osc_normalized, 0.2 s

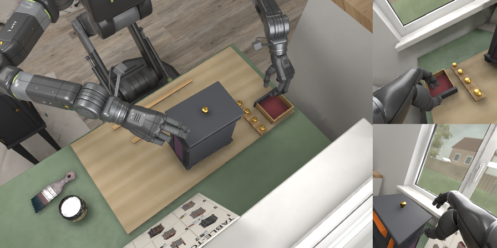R 619 -188 1088, 35 50 -79, 79 29 53, 60, tips 15 9 125, 24 84 125, 7 84 126, -10 40 66, -22 39 59. L 606 242 863, 0 -26 -97, -100 0 0, 24, tips 14 -27 125, 24 -67 126, 7 -66 125, -10 -40 66, -22 -39 59. Base. Camera 926 -383 1887, -34 26 -90, 59 80 1

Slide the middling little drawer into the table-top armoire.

[0.000, 0.000, 0.000, 0.000, 0.000, 0.000, -0.26, 0.000, 0.000, 0.000, 0.000, 0.000, 0.000, 0.000, 0.000, 0.000, 0.000, 0.000, 0.000, 0.000, 0.000, 0.000, -0.001, -0.014, -0.085, 0.000, 0.000, 0.000, 0.50, 0.000, 0.000, 0.000, 0.000, 0.000, 0.000, 0.000, 0.000, 0.000, 0.000, 0.000, 0.000, 0.000, 0.000, 0.000, 0.000, 0.000, 0.000]
